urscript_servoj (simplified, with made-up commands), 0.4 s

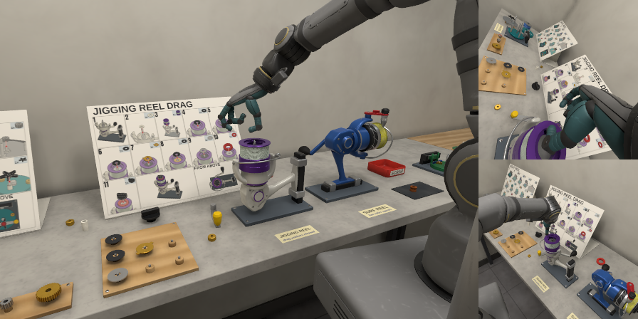R joints -13 12 9 101 34 42 -57, 458 241 223, -4 4 -100, 53 85 1, 24, tips 13 14 91, 13 65 92, 5 36 62. Torso joints 528. Base. Camera -198 400 390, 92 -22 -33, -23 -97 -1
servoj([-0.2245, 0.2062, 0.1537, 1.7679, 0.5911, 0.7365, -0.9861])
rq_move(178)
set_thumb([0.013, 0.014, 0.091])
set_index([0.013, 0.065, 0.092])
set_middle([0.005, 0.036, 0.062])
set_torso([0.528])
set_base([0.000, 0.000, 0.0000])

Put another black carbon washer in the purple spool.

servoj([-0.4974, 0.3629, 0.1652, 1.6654, 0.3541, 0.5323, -0.5770])
set_thumb([0.013, 0.013, 0.091])
set_base([0.000, 0.000, -0.0001])
